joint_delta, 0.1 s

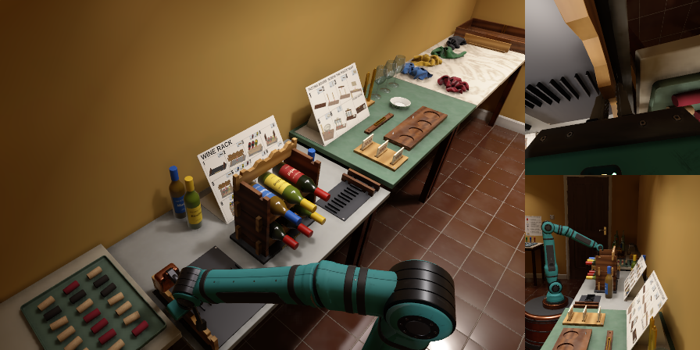R joints -29 -9 127 -12 44 31, 544 228 38, 34 3 -94, -8 100 0, 14. Base. Camera -64 462 1085, 57 -52 -64, -66 -75 1

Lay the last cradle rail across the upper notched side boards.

R501480459509561489486 B500500500
